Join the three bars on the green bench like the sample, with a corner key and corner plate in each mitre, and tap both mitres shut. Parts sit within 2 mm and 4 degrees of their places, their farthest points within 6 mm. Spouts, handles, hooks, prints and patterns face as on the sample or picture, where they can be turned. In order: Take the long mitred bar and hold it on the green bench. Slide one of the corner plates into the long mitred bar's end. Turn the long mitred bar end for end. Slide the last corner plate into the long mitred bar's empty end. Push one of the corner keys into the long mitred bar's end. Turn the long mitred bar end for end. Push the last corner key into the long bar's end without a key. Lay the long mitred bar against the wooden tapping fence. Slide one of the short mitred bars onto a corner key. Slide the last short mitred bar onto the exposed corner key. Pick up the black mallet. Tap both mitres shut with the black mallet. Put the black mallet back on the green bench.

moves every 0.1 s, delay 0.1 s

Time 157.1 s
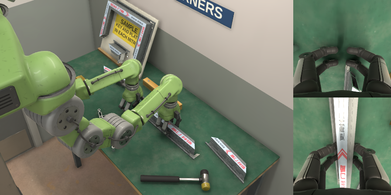C542 R524771499500600500577500564014t519486646i518516646m482516646r482485646e473708440 L485777532500600500577500564019t518517631i518483630m482483630r482517630e416715498

L506500493
L504500494
hold
hold
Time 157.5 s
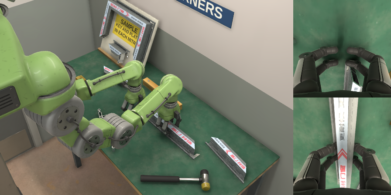C542 R524771499500600500577500564014t519486646i518516646m482516646r482485646e473708440 L487776530500600500577500564019t518517631i518483630m482483630r482516630e417715497

hold
L498496504
L496490508r500501501
L499478510
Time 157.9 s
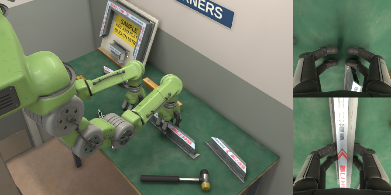C542 R524771499500600500577500564014t519486646i518516646m482516646r482485646e473708440 L487775531500600500577500563019t518517631i518483630m482483630r482517631e417714498

L501469510
L503470509r500500499
L502478506
L501488503
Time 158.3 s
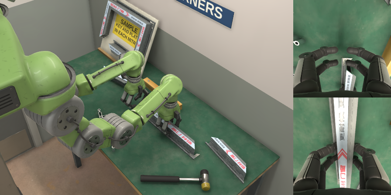C542 R524771499500600500577500564014t519486646i518516646m482516646r482485646e473708440 L487765534500600500577500563019t518517631i518483630m482483630r482517631e419712499

hold
hold
hold
Lt500502503i500498503m500498503r500502503
Lt500512510i500486511m500486511r500514511
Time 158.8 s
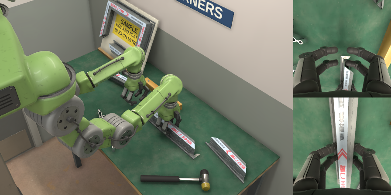C542 R524771499500600500577500564014t519486646i518516646m482516646r482485646e473708440 L487762535500600500577500563019t518518631i518483630m482483630r482517630e420711500

Lt500531517i500466518m500465518r500534518
Lt500544514i500456514m500456514r500544514
Lt500540506i500461506m500461506r500539506
Lt500525499i500474498m500474498r500526498
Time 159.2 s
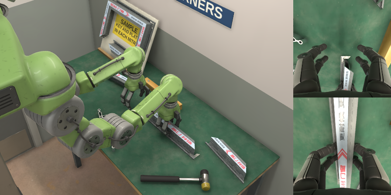C542 R524771499500600500577500564014t519486646i518516646m482516646r482485646e473708440 L487762535500600500577500563094t518555649i518445649m482445649r482555649e420711500

Lt500513498r500514498
Li500494498m500494498
hold
hold
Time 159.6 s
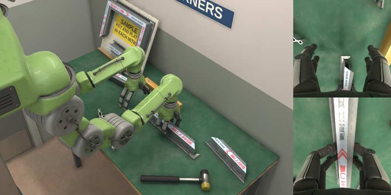C542 R524771499500600500577500564014t519486646i518516646m482516646r482485646e473708440 L487762535500600500577500563126t518574647i518427646m482427647r482574647e420711500

L497494499500495500500t500491500i500506500m500506500r500494500e499502500
L494488498500489500500t500488500i500512500m500512500r500488500e497502499
L492488497500485500500t500489499i500512500m500512500r500489499e495501499
L491491497500482500500t500492499i500511500m500511500r500490499e495501498
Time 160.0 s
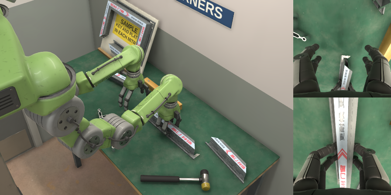C542 R524771499500600500577500564014t519486646i518516646m482516646r482485646e473709440 L486759535500600500570500571113t518564647i518436647m482436647r482565647e419711500

L487495497500477501500t500494500i500512500m500511500r500490500
L485497496500473501500t500495500i500512500m500511500r500488500
L485499496500472500500t500495500i500512500m500511500r500488500
L485500496500471500500t500494500i500512500m500511500r500489500
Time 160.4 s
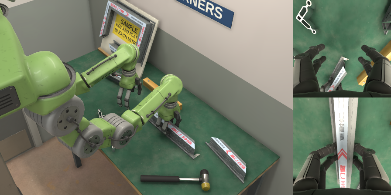C542 R524771499500600500577500564014t519486646i518516646m482516646r482485646e473708440 L480757533500600500541500591091t518556647i518449647m482449647r482553647e415712498

L484500495500471500500t500492500i500512500m500512500r500488500
L484500495499471500500t500491500i500512500m500512500r500488500
L485500496499471500500t500491500i500512500m500512500r500488500
L485500496500471501500t500491500i500512500m500512500r500488500
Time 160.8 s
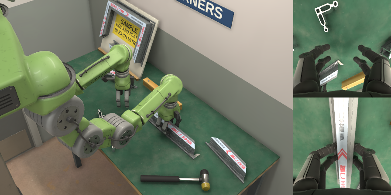C542 R524771499500600500577500564014t519486646i518516646m482516646r482485646e473708440 L474757531501600500499500600067t518547647i518463647m482462647r482539647e408713496

L485500495500471501500t500491500i500511500m500512500r500488500
L485500495500471500500t500489500i500505500m500505500r500495500
L485500496500471500500t500488500i500504500m500505500r500494500
L484500496500472500500t500488500
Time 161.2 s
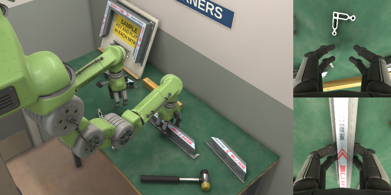C542 R524771499500600500577500564014t519486646i518516646m482516646r482485646e473708440 L467757530501600500456500590045t518534647i518474647m482473647r482528647e403713493

L484501496500472501500t500497499i500508498m500508498r500492498
L485501495500471501500t500490497i500519494m500519494r500481494
L485500495500471500500t500498500i500502500m500502500r500498500
L485500495500471500500t500491498i500507498m500508498r500492498e487500494
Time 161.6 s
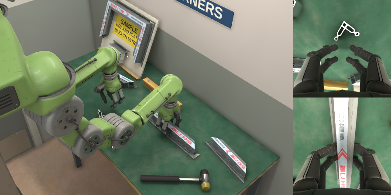C542 R524771499500600500577500564014t519486646i518516646m482516646r482485646e473708440 L460757528500600500420500559020t518523645i518487644m482486644r482514644e395712489

L484500496499471500500t500501502i500489503m500490503r500510503e488501494
L485500496499471500500t500502501i500492502
L485500495500471500500
L485500495500472500500
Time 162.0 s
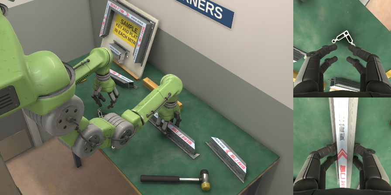C542 R524771499500600500577500564014t519486646i518516646m482516646r482485646e473708440 L453757526501600500402501520030t518524647i518477646m482478646r482523646e389712486

L485500496500474500500
L487500496500476501500
L489500496500478501500
L490499497500481500500
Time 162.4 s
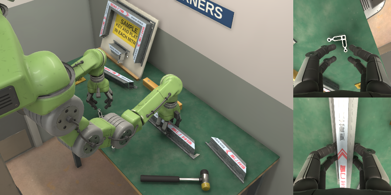C542 R524771499500600500577500564014t519486646i518516646m482516646r482486646e473708440 L447757524500600500401500483032t518524647i518477647m482477647r482524647e384710483

L494499498500489500500
L498500499500496500500
hold
L500500500
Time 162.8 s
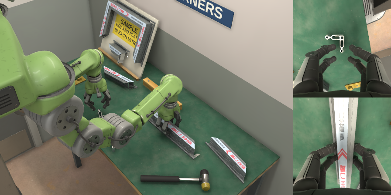C542 R524771499500600500577500564014t519486646i518516646m482516646r482486646e473708440 L446757524500600500404500473032t518524647i518477647m482477647r482524647e383710482

L500501500
L501508500
L501515500
L501518500
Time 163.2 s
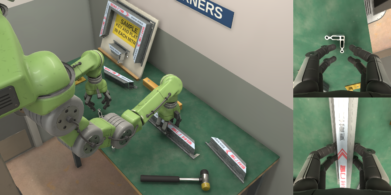C542 R523771499500600500577500564014t519486646i518516646m482516646r482486646e473708440 L446760524500600500404500473032t518524647i518477647m482477647r482524647e383710482

L500517500
L500516500
L500515499
L500511499
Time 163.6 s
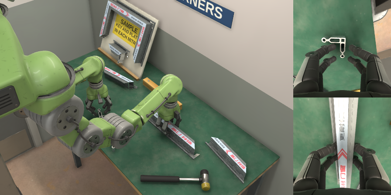C542 R524771499500600500577500564014t519486646i518516646m482516646r482486646e473708440 L446767524500600500404500473032t518524647i518477647m482477647r482524647e383713482

L500508499
hold
hold
Rt499526486i501463479m501463479r501535480
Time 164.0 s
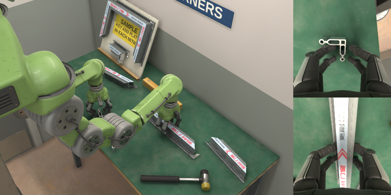C542 R524771499500600500577500564014t519486646i518516646m482516646r482486646e473708440 L446770524500600500404500473032t518524647i518477647m482477647r482524647e382714482

Lt500495500i500505500m500505500r500495500
hold
Lt500495500i500505500m500505500r500495500
Lt500495500i500505500m500505500r500495500
Lt500495500i500505500m500505500r500495500
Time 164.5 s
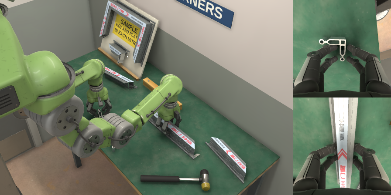C542 R523771499500600500577500564014t518486646i518516646m482516646r482486646e473708440 L446770524500600500404500473023t518519647i518481647m482481647r482520647e382714481

Lt500495500i500505500m500505500r500495500
Lt500495500i500505500m500505500r500495500
Lt500495500i500505500m500505500r500495500
Lt501500500i500501500m500505500r500495500
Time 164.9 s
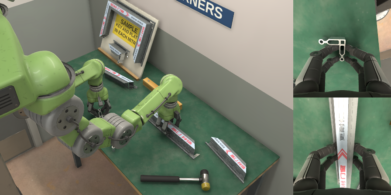C542 R523771499500600500577500564014t518486646i518516646m482516646r482486646e473708440 L446770524500600500404500473012t518514647i518486647m482486647r482514647e382714481

Lt500498499i500503499m500502499r500498499
Lt500488495i500517493m500515493r500485493
Lt500478489i500530484m500528484r500472484
Lt500473484i500538475m500536476r500464476
Li500537476m500535477r500465478
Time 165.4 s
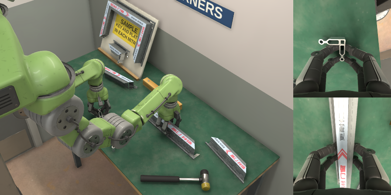C542 R523771499500600500577500564014t518486646i518516646m482516646r482486646e473708440 L446770524500600500404500473008t519512647i518488647m482489646r482511646e382714481

Lt500474485
Lt500475486m500535478
hold
hold
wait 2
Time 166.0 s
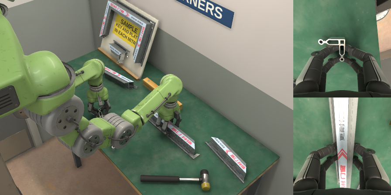C542 R523771499500600500577500564014t518486646i518516646m482516646r482486646e473708440 L446770524500600500404500473007t519511646i518488646m482490646r482510645e382714481

hold
hold
R499507498 L500494500
R499508498 L500488500
R499508498 L504484502500503500500
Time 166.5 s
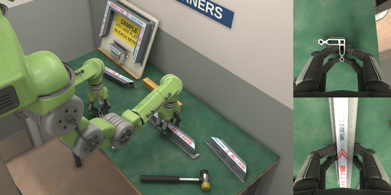C542 R523771499500600500577500564014t518486646i518516646m482516646r482486646e474708440 L446768524500600500404500473007t519511646i518488646m482490646r482510645e382713482

L510483505500507501500e512498508
L523489512500515501500e523499515
Re499503499 L534496517500524500500e532501521
L540499520500528500500
